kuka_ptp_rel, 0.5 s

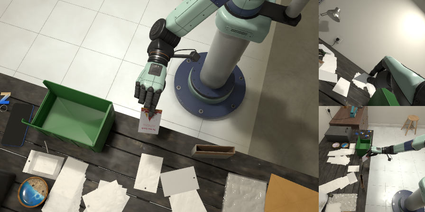R joints -88 42 -35 109 -37 -68 37, 207 611 169, -5 74 -68, -7 67 74, 0, tips 15 39 125, 17 51 126, 6 43 69, -10 40 62, -21 40 56. Camera 123 855 902, 8 -34 -94, -95 -32 3

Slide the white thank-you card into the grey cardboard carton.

PTP_REL {A1 -9.53, A2 -8.71, A3 1.08, A4 -5.81, A5 -29.52, A6 24.44, A7 25.09}
SET_ring({ring_x 0.1, ring_y -0.2, ring_z -1.0})
